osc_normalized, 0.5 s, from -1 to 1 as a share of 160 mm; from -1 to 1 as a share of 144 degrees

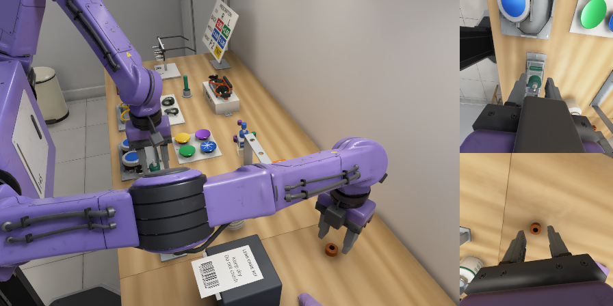R 663 -290 46, 0 0 -100, 43 -90 0, 45. L 353 23 95, 0 0 -100, 99 -12 0, 40. Base. Camera 308 -641 626, 27 74 -61, 94 -35 -1

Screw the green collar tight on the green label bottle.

[0.000, 0.000, 0.000, 0.000, 0.000, 0.000, 0.05, 0.000, -0.002, -0.001, 0.000, 0.000, 0.084, 0.99, 0.000, 0.000, 0.000]
